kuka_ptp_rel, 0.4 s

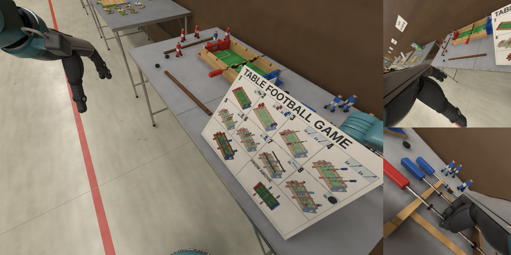R joints 76 61 -94 86 38 -64 97, 547 -466 21, 0 0 -100, 64 -77 0, 2, tips 15 38 125, 21 54 126, 4 55 125. L joints 86 59 -49 131 70 -102 61, 448 244 319, -3 0 -100, -100 0 3, 96, tips 15 12 123, 21 -106 124, 4 -106 125. Torso joints 270. Base. Camera 159 6 559, 63 5 -77, 8 -100 0

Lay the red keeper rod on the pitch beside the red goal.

R: PTP_REL {A1 3.99, A2 1.53, A3 -1.89, A4 2.66, A5 2.00, A6 -1.53, A7 -1.13}
R: GRIP(0.0)
R: SET_thumb({thumb_x 1.0, thumb_y 1.9, thumb_z -0.6})
R: SET_middle({middle_x 0.0, middle_y -0.9, middle_z -0.7})
L: PTP_REL {A1 0.12, A2 -0.01, A3 0.08, A4 0.02, A5 0.12, A6 -0.11, A7 0.02}
